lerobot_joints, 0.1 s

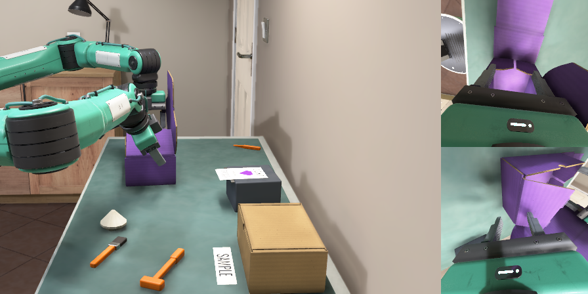R joints 104 50 -100 119 80 -48 73, 590 -111 112, 45 49 -75, -15 86 48, 55. L joints 101 31 -94 94 99 -92 -35, 604 121 100, 0 0 -100, 99 -13 0, 82. Torso joints 469. Base. Camera 359 -1394 518, 29 91 -29, 96 -29 2
{"right_j1.pos": 103.5, "right_j2.pos": 50.4, "right_j3.pos": -99.8, "right_j4.pos": 118.7, "right_j5.pos": 80.0, "right_j6.pos": -47.8, "right_j7.pos": 73.3, "right_grip.pos": 50, "left_j1.pos": 101.3, "left_j2.pos": 31.4, "left_j3.pos": -93.7, "left_j4.pos": 94.5, "left_j5.pos": 99.5, "left_j6.pos": -91.6, "left_j7.pos": -34.8, "left_grip.pos": 74, "t1.pos": 468.6, "forward.pos": 0.0, "left.pos": 0.0, "turn_left.pos": 0.0}

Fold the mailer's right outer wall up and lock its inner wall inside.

{"right_j1.pos": 106.3, "right_j2.pos": 41.0, "right_j3.pos": -100.9, "right_j4.pos": 118.3, "right_j5.pos": 74.5, "right_j6.pos": -58.2, "right_j7.pos": 85.6, "right_grip.pos": 50, "left_j1.pos": 100.6, "left_j2.pos": 31.4, "left_j3.pos": -94.1, "left_j4.pos": 94.7, "left_j5.pos": 98.9, "left_j6.pos": -91.0, "left_j7.pos": -35.0, "left_grip.pos": 74, "t1.pos": 467.8, "forward.pos": 0.0, "left.pos": 0.0, "turn_left.pos": 0.0}
